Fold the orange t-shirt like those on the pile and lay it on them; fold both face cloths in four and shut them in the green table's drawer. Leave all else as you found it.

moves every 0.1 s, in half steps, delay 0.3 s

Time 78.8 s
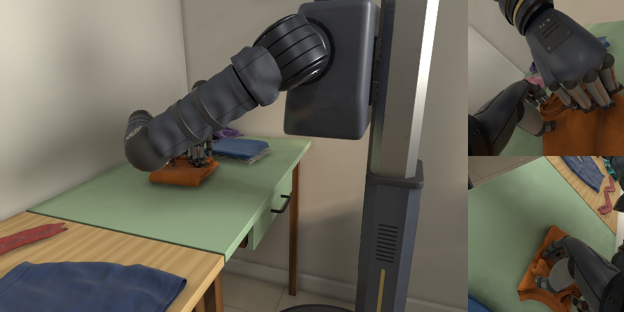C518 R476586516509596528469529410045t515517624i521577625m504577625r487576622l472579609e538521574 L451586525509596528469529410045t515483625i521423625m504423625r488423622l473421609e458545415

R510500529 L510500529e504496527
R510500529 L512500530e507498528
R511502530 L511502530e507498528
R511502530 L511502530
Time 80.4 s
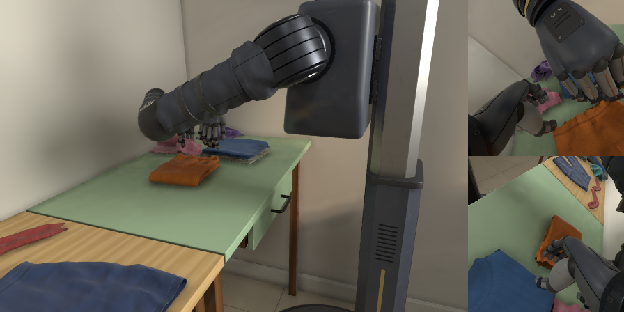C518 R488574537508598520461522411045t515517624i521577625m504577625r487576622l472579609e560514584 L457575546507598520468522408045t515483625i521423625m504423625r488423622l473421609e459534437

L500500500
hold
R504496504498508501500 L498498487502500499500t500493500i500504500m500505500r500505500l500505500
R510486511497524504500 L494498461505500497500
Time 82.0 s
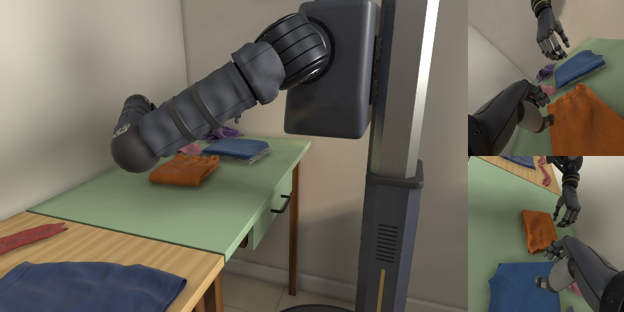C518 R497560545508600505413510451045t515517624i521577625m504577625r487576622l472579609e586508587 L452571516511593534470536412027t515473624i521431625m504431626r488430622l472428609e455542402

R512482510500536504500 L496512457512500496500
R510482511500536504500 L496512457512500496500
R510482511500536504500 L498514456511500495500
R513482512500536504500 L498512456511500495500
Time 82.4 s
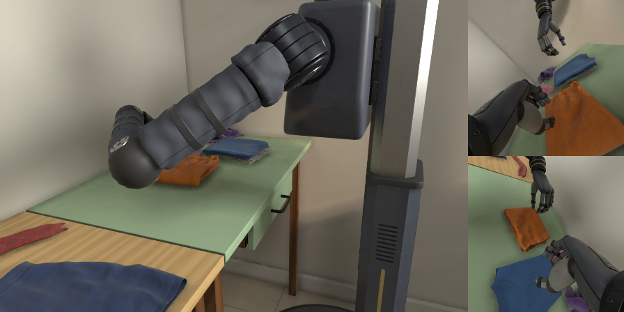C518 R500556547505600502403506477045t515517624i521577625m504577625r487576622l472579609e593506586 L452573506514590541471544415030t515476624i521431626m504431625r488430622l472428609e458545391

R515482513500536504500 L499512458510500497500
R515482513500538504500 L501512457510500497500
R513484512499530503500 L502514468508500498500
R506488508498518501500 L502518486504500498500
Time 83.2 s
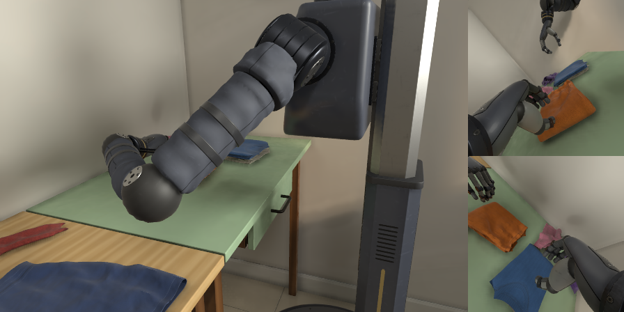C518 R504549551500600500403500526045t515517624i521577625m504577625r487576622l472579609e598504585 L451578489518582554474557423030t514476624i521431626m504431625r488430622l472428609e469552375

R501496506500506500500 L498516501
L501508502
R501502502
hold
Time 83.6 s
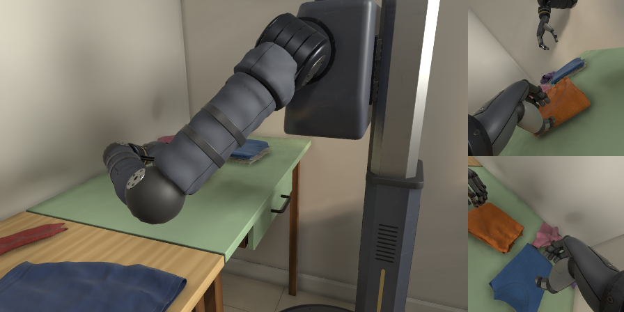C518 R504547552500600500405500531045t515517624i521577625m504577625r487576622l472579609e598504585 L451583489519582554474557422030t514476624i521431626m504431625r488430622l472428609e469553376

hold
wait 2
L499500507
hold
hold
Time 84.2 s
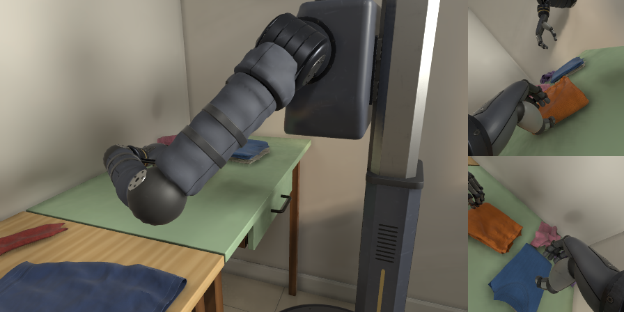C518 R504546552500600500406500533045t515517624i521577625m504577625r487576622l472579609e598504585 L451584488519582554474557422030t514476624i521431626m504431625r488430622l472428609e470554376

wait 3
Re499512498
Re497520499
Re497524499
Re497524499
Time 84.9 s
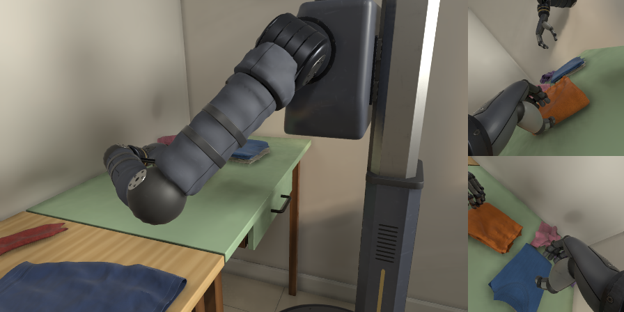C518 R504547552500600500406500533045t515517624i521577625m504577625r487576622l472579609e598504585 L451584489518582554474557422030t514476624i521431626m504431625r488430622l472428609e470554377

hold
hold
hold
hold
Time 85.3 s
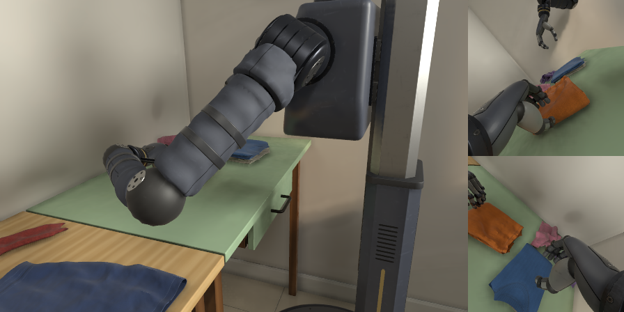C518 R504547552500600500405500532045t515517624i521577625m504577625r487576622l472579609e597507585 L450584489519582554474557422030t514476624i521431626m504431625r488430622l472428609e470554377

hold
R501502502
R499500494
R496502488 L502502504
R492502488
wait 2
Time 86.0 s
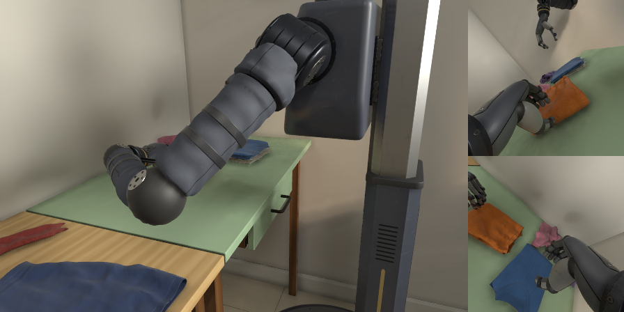C518 R504546550500600500406500533045t515517624i521577625m504577625r487576622l472579609e596507585 L451584489518582554473557422030t515476624i521431626m504431625r488430622l472428609e470554377

R499500498
R487500479
R475500459
R469500451
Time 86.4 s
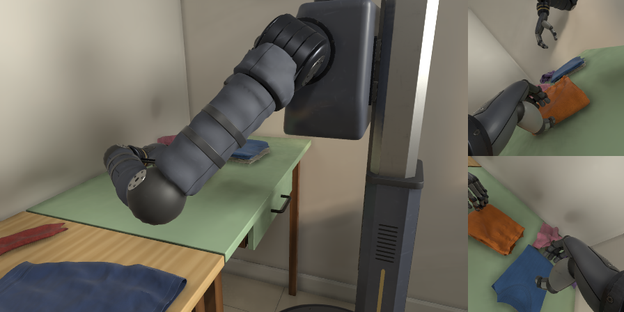C518 R503547549500600500405500533045t515517624i521577625m504577625r487576622l472579609e594508586 L451585489519582554474557422030t515476624i521431626m504431625r488430622l472428609e470554377

R466500450
R468498449
R471498450
R471500450
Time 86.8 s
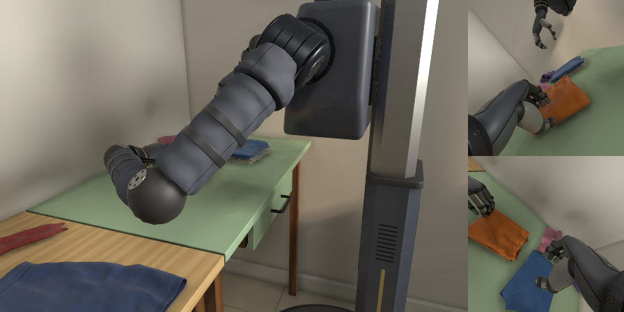C518 R497547541500600500405500532045t515517624i521577625m504577625r487576622l472579609e582511587 L451585489518582554474557422030t515476624i521431626m504431625r488430622l472428609e470554377

R471500454
R481500471
hold
hold
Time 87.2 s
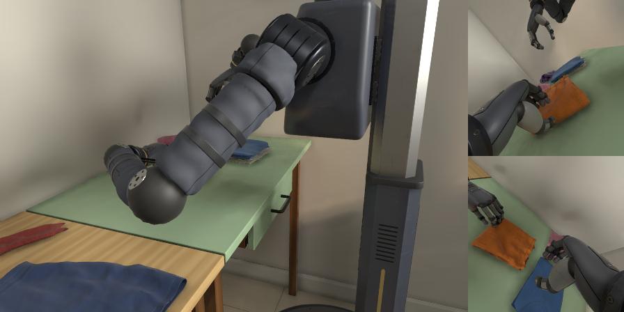C518 R490547530500600500405500532045t515517624i521577625m504577625r487576622l472579609e564516585 L451585489518582554474557422030t515476624i521431626m504431625r488430622l472428609e470554377

hold
hold
R499500498
hold
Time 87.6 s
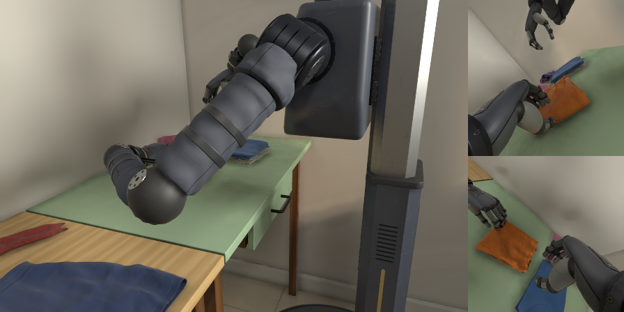C518 R489547527500600500405500533045t515517624i521577625m504577625r487576622l472579609e559517584 L451584489518582554474557422030t514476624i521431626m504431625r488430622l472428609e470554377

hold
hold
R499500498e496508497
Re493536490
Re491560482
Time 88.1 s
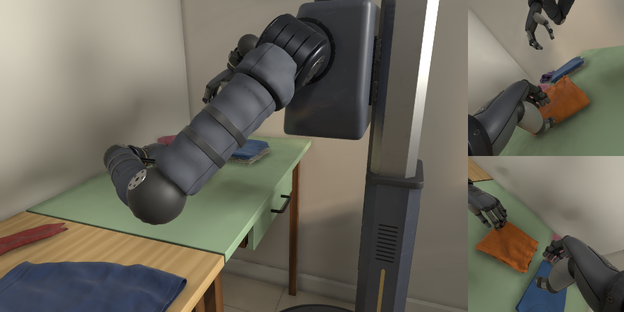C518 R489547527500600500405500533045t515517624i521577625m504577625r487576622l472579609e559517584 L451585489519582554474557422030t515476624i521431626m504431625r488430622l472428609e470554377

R500500500e490570476
Re488572470
Re485572465
Re485572461
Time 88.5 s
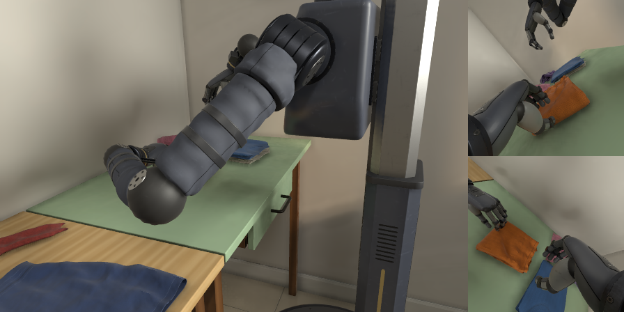C518 R489547527500600500405500532045t515517624i521577625m504577625r487576622l472579609e557524582 L451585489519582554474557422030t514476624i521431626m504431625r488430622l472428609e470554377

Re484572454
Re482568451
Re486552458
hold
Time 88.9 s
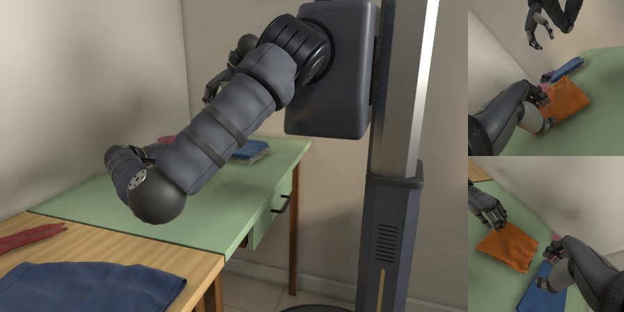C518 R489547527500600500405500532045t515517624i521577625m504577625r487576622l472579609e555540574 L451585489519582554474557422030t515476624i521431626m504431625r488430622l472428609e470554377

hold
hold
R512522510504504509500e546496522 L501504502
R521542516506506517500e587498531 L503508501
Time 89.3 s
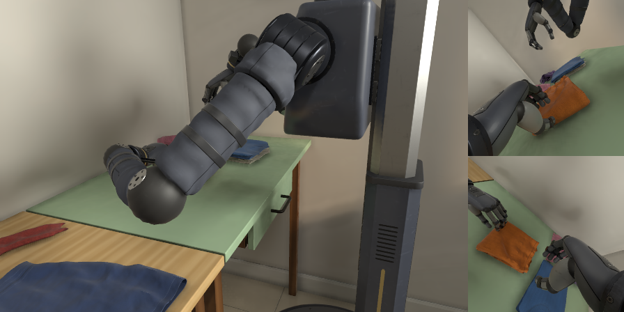C518 R489547527500600500405500532045t515517624i521577625m504577625r487576622l472579609e552550566 L451584489518582554474557422030t514476624i521431626m504431625r488430622l472428609e470554377

R518534513504504513500 L504508500
R507512505 L503506501
L500506500
hold
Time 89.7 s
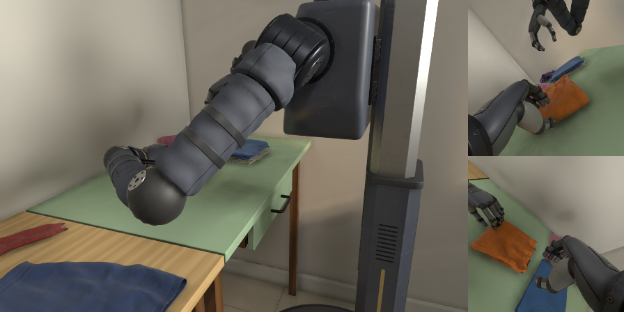C518 R491551529494600503406493535045t515517624i521577625m504577625r487577622l472579609e561550570 L451586489519582554474557422030t514476624i521431626m504431625r488430622l472428609e470554377

R500500500
hold
hold
hold
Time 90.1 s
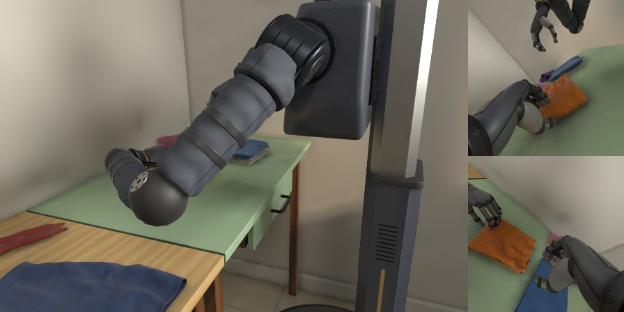C518 R491553530492600503407491535045t515517624i521577625m504577625r487577622l472579609e564550570 L451587489519582554474557422030t514476624i521431626m504431625r488430622l472428609e470555377

L499500498
hold
R501500502
hold
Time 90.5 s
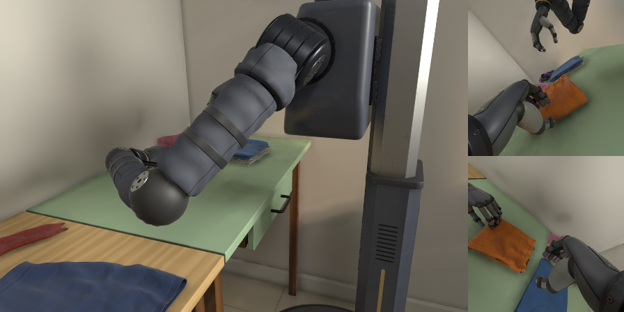C518 R491553530492600503407491535045t515517624i521577625m504577625r487577622l472579609e564550570 L451587489518582554474557422030t515476624i521431626m504431625r488430622l472428609e470555377

hold
hold
R498516510503502505500 L502502499
R496532520504504509500 L502506499
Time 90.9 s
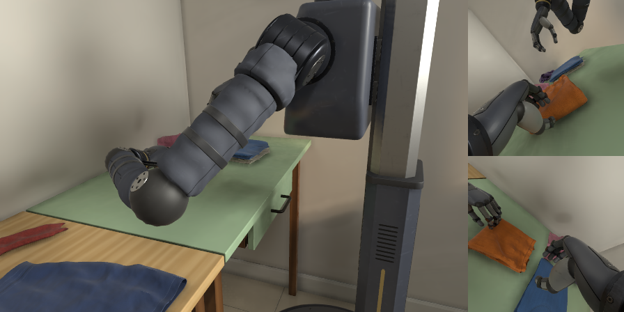C518 R491553530492600503407491535045t515517624i521577625m504577625r487577622l472579609e565550570 L451587489518582554474557422030t514476624i521431626m504431625r488430622l472428609e470555377

R496538522504506509500 L502506499
R494538523503506510500 L503506501
R494538523503506510500 L502506499
R496536524503504510500 L502506499
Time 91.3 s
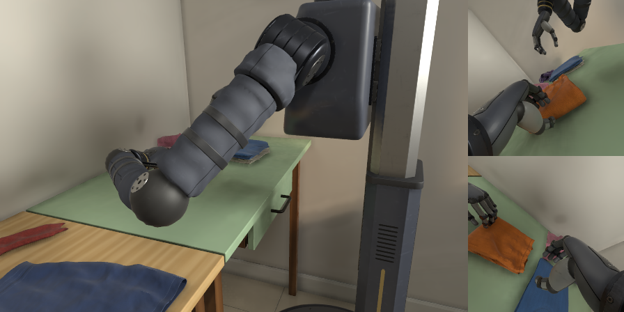C518 R491557533488599506408486537045t515517624i521577625m504577625r487577622l472579609e570551570 L451587489518582554474557422030t515476624i521431626m504431625r488430622l472428609e471555377

R508530530504504509500 L500506500
R522526536504504509500 L501506502
R529524537504504509500
R531522536504504509500 L502504499
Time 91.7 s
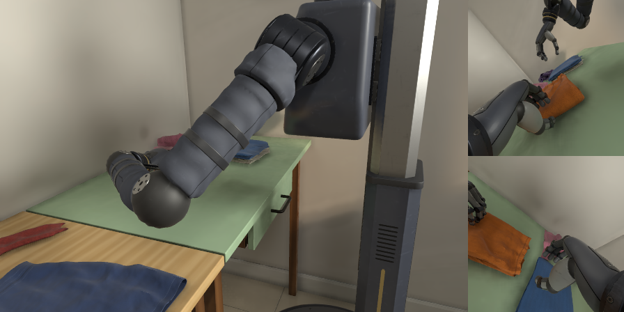C518 R489566538481598508411479540045t515517624i521577625m504577625r487577622l472579609e580552570 L452589489519582554474557422030t515476624i521431626m504431625r488430622l472428609e471556377

R529522537504504509500
R529522537504504509500e560446513 L499504498
R529522537504504507500e554444513 L500506500
R527522536504502507500
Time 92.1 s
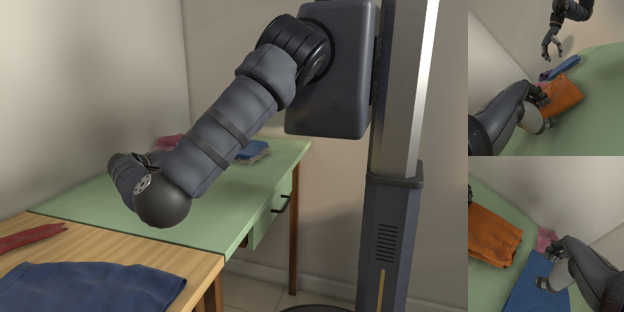C518 R495571547475596513414472542045t515517624i521577625m504577625r487577622l472579609e595546572 L452590489519582554474557422030t515476624i521431626m504431625r488430622l472428609e471556377

R517514521 L500502500
R505504506
hold
hold
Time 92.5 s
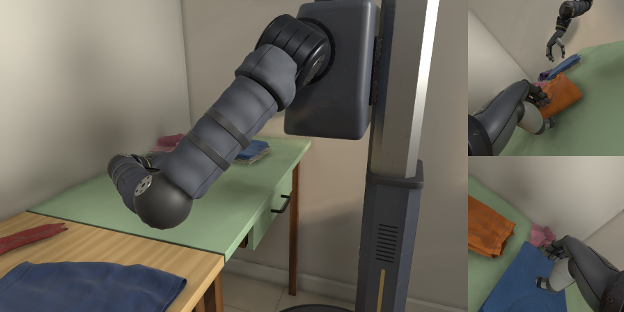C518 R501575554470594516416466542045t515517624i521577625m504577625r487577622l472579609e607534575 L452591489519582554474557422030t515476624i521431626m504431625r488430622l472428609e472557377

L501502502t500496500i500505500m500504500r500504500l500504500
L502504504t500495500m500505500r500505500l500505500
L503506505i500506500m500505500r500505500l500505500
L503506505t500496500i500506500m500505500r500505500l500505500
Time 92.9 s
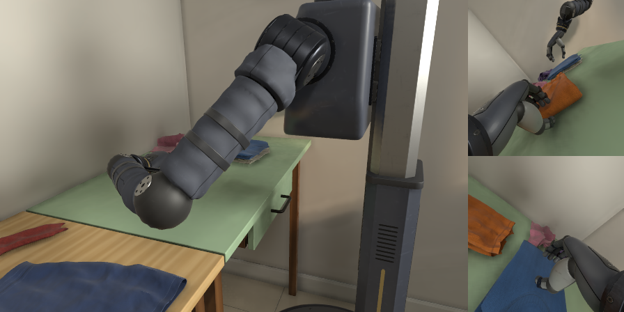C518 R501575555470594516416466542045t515517624i521577625m504577625r487577622l472579609e608533575 L452591489519582554474557422029t515475624i521431626m504431625r488430622l472429609e472557377

L503504505t500497500i500506500m500505500r500505500l500505500
L503504505i500506500m500505500r500505500l500505500
L503506505t500498501i500506500m500505500r500505500l500505500
L503506505t500497501i500506500m500505500r500505500l500505500
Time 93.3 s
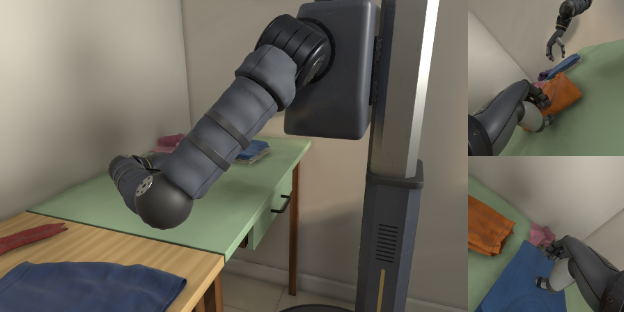C518 R501575555470594516416466543045t515517624i521577625m504577625r487577622l472579609e608533575 L452592490518582554474557422016t515469624i521439626m504437625r488437622l472435609e472557378

L503508505i500507500m500505500r500505500l500505500
L501508506t500496500i500508499m500506500r500505500l500505500
Lt500495500i500509498m500506499r500506500l500505500
L501508502t500500499m500507499r500506500l500506500
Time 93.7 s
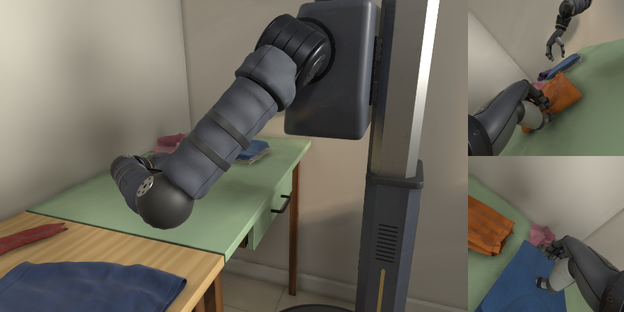C518 R501575554470594516416466542045t515517624i521577625m504577625r487577622l472579609e608533575 L453592491518582554473557422007t515465624i521444626m504443626r488443622l472441609e472558379

Li500505499m500508499r500506499l500506500
Lr500505499
Lt502482494i498512495m500505496
Lt504466486i497519491m501508493
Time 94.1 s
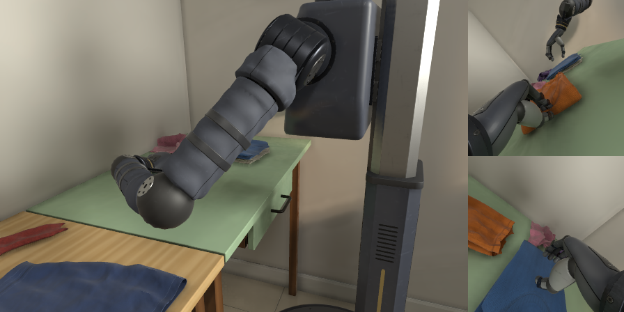C518 R501575554470594516416466542045t515517624i521577625m504577625r487577622l472579609e608533575 L453592492518582554473557423003t515464625i522447626m504447627r488449622l472448609e472558380

Lt506455476i497525487m501511492
hold
hold
Li496528486m502514492
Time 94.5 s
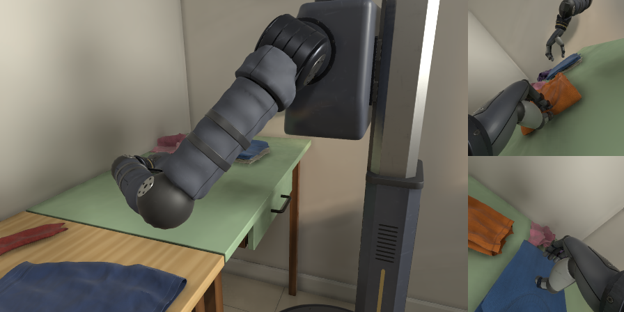C518 R501575554470594516416466543045t515517624i521577625m504577625r487577622l472579609e608533575 L453592492518582554473557422000t515463624i522448626m504447626r487451622l472451609e472558380

hold
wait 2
Re506514490
Re514536475
Re518552464
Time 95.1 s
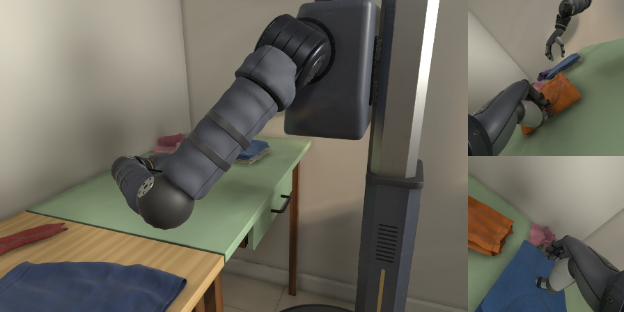C518 R501575555470594516416466543045t515517624i521577625m504577625r487577622l472579609e608533575 L453593492518582554473557423000t515461624i522447626m503447626r487451622l472451609e472558380

Re518560455
Re516564447
Re513566442
Re509566437
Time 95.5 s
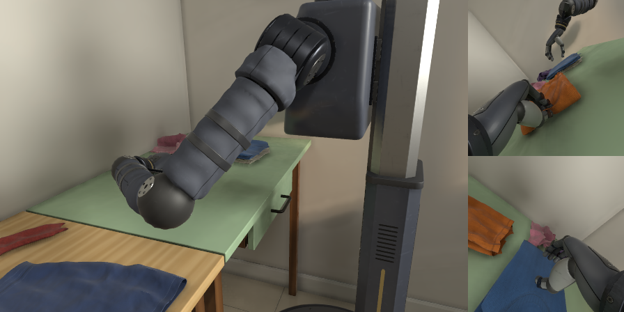C518 R501575555470594516416466542045t515517624i521577625m504577625r487577622l472579609e611540570 L453593492518582554473557423000t515461624i522447626m503447626r487451622l472451609e472558380

Re504566431
Re497564428
Re491562424
Re488558421
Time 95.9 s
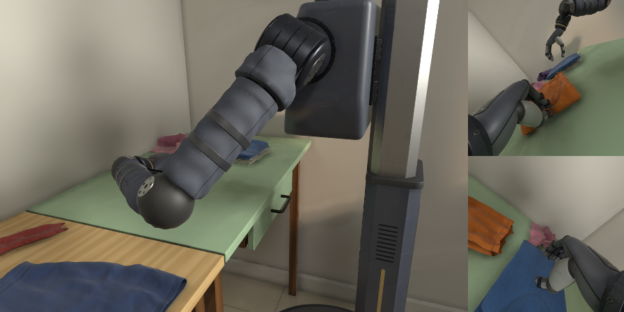C518 R501575555470594516416466542045t515517624i521577625m504577625r487577622l472579609e613554558 L453593492518582554473557423000t515461624i522447626m503447626r487451622l472451609e472558380

R500500500e481554418
Re480542434
hold
hold
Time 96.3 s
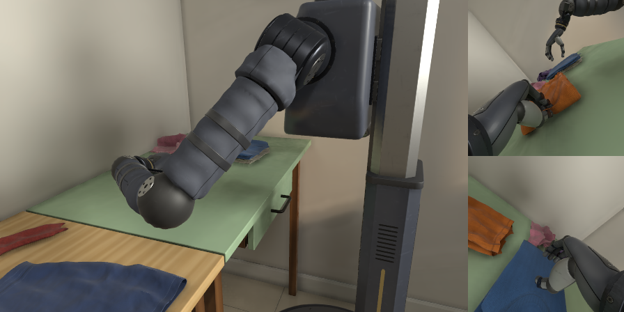C518 R501575554470594516416466543045t515517624i521577625m504577625r487577622l472579609e612567541 L453593492518582554473557423000t515461624i522447626m503447626r487451622l472451609e472558380

hold
hold
L500492500498500501500
L500480500496500500500
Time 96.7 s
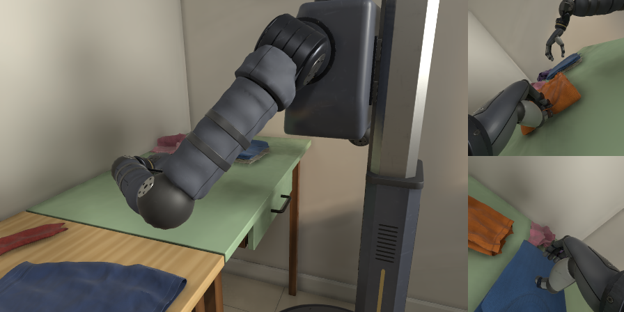C518 R501575555470594516416466542045t515517624i521577625m504577625r487577622l472579609e609572533 L453593492518582554473557423000t515461624i522447626m503447626r487451622l472451609e472558380

L499472503496500500500
L499468503496500502500
L502468504493500504500
L504468507490500503500
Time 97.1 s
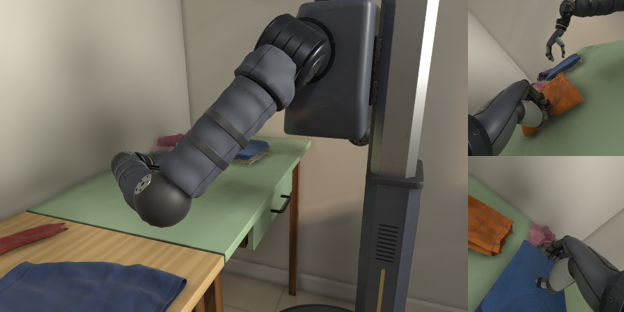C518 R501575555470594516416466542045t515517624i521577625m504577625r487577622l472579609e609572533 L453590492518583553473556421000t515461624i522447626m503447626r487451622l472451609e471557379

L503468510490500503500e474470502
L503468510491500504500
L504466509491500504500
L504468509490500503500
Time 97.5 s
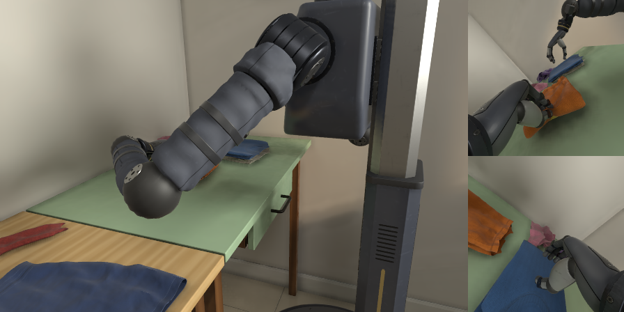C518 R501575554470594516416466542045t515517624i521577625m504577625r487577622l472579609e609572533 L453583493517586548472551418000t515461624i522447626m503447626r487452622l472451609e467552379

L502468508490500503500
L504470507490500503500
L503482505
L501494502
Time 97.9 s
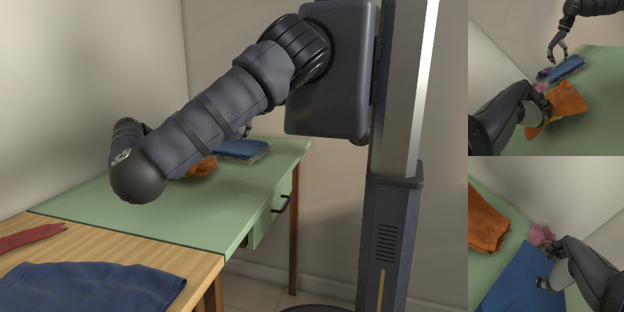C518 R501575554470594516416466542045t515517624i521577625m504577625r487577622l472579609e609572533 L454576495514590542471544415000t515461624i522448626m503447626r487452622l472451609e462546380

hold
hold
hold
hold
hold
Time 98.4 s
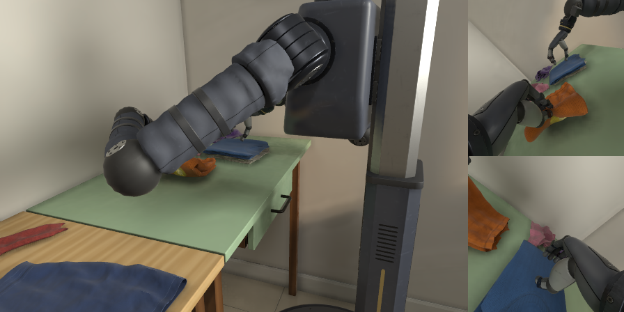C518 R501575554470594516416466542045t515517624i521577625m504577625r487577622l472579609e609572533 L454573496513591538471541413000t514461624i522448626m503447626r487452622l472451609e460543382

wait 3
L502478508493500504500
L505456515485500505500
L507446519483500506500
L507448519483500506500
L507450519483500506500
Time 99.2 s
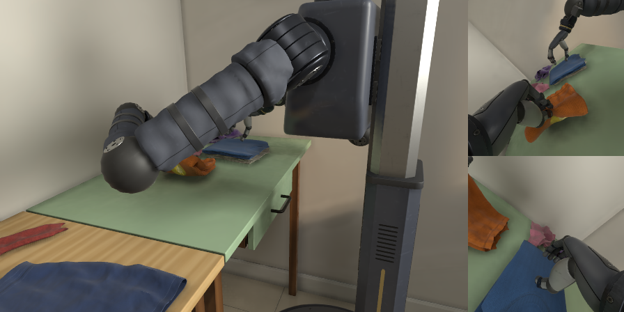C518 R501575554470594516416466542045t515517624i521577625m504577625r487577622l472579609e609572533 L454570497512593535470537412000t514461624i522448626m503447626r487452622l472451609e459542383

L507450519483500506500
L507448519483500506500e476452541
L507446519485500505500e478452542
L507446519487500504500e482456540
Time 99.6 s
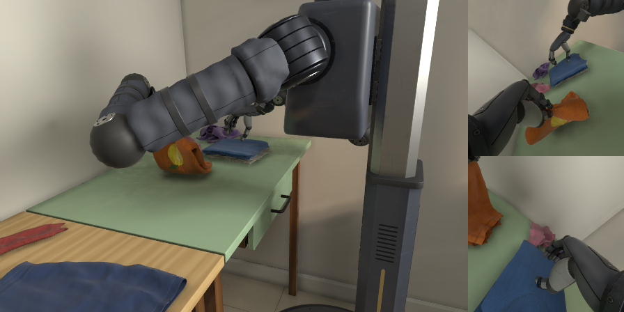C518 R501575554470594516416466543045t515517624i521577625m504577625r487577622l472579609e609572533 L456559500508597523469524408000t514461624i522448626m503447626r487452622l472451609e453534390

L508446521488500504500
L508446521488500504500
L507448519487500504500
L507456514490492503500
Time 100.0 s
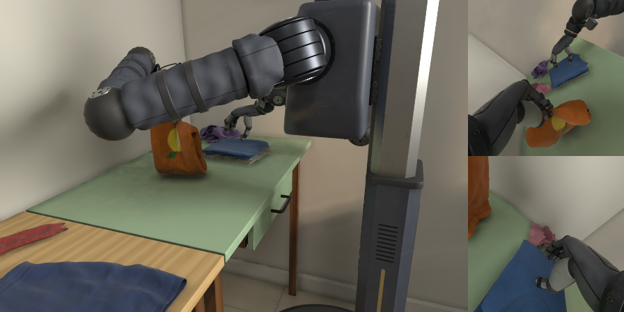C518 R501576554470594516416466543045t515517624i521577625m504577625r487577622l472579609e609572533 L457547504504599512468512406000t514461624i522448626m503447626r487452622l472451609e448524399

L510464511494482501500
L513470507496478502500
L510470506496476502500
L510470506496476500500
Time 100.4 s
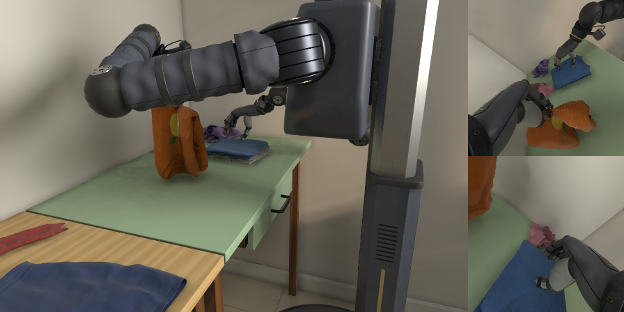C518 R501575555470594516416466543045t515517624i521577625m504577625r487577622l472579609e609572533 L459537508502600504472504404000t514461624i522448626m503447626r487452622l472451609e446515408

L511470508496478500500
L509482504496478502500
L505494502497476499500
L503498501499474498500
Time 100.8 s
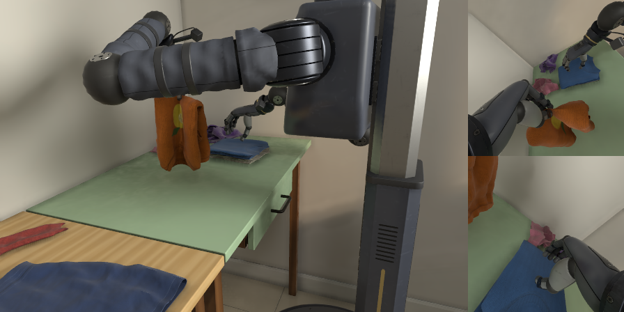C518 R501575555470594516416466542045t515517624i521577625m504577625r487577622l472579609e609572533 L461531509501600501490501401000t514461624i522448626m503447626r487452622l472451609e445510410

L504498500497474499500
L504498500497474499500
L504498500499474498500e500484504
L504500500497474499500
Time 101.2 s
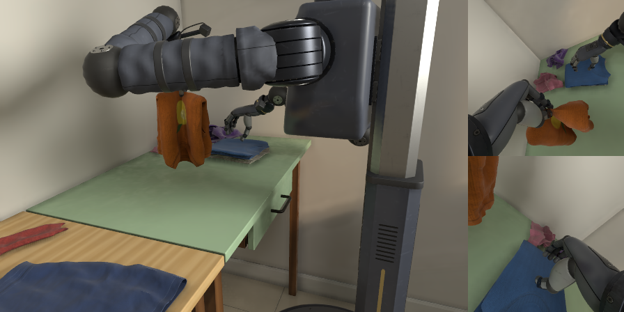C518 R501575554470594516416466542045t515517624i521577625m504577625r487577622l472579609e609572533 L462529510501600499508499400000t514461624i522448626m503447626r487452622l472451609e445506412

L502500499497474499500
L503498501499476498500
L504498500497476499500
L504498500497474499500
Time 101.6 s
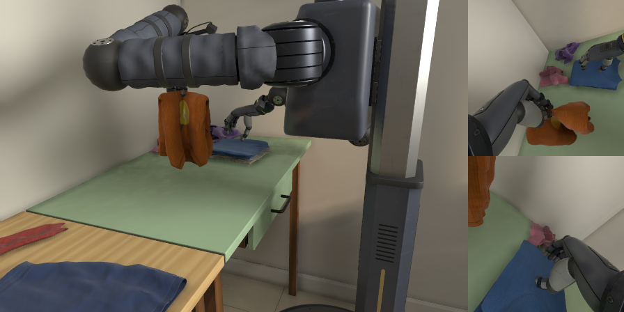C518 R501575554470594516416466543045t515517624i521577625m504577625r487577622l472579609e609573533 L463529510503600498528497404000t513461624i522449626m503447626r487452622l472451609e445503413

L503498501497474499500
L504500500497474499500
L504500500499474498500
L503498501499476498500
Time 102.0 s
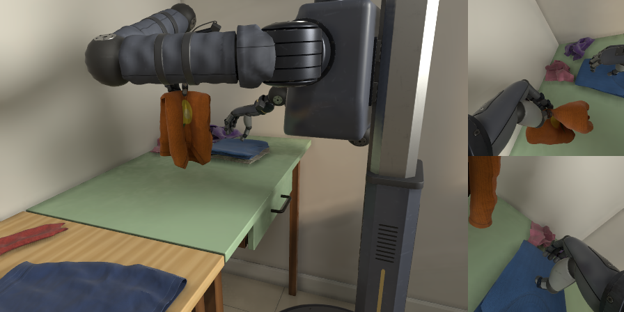C518 R501575555470594516416466543045t515517624i521577625m504577625r487577622l472579609e609573533 L464529510504600497546495411000t513461624i522449626m503447626r487452622l472451609e445501416

L503498501496476497500
L504498500496474497500
L504500500497474499500
L504500500497474499500
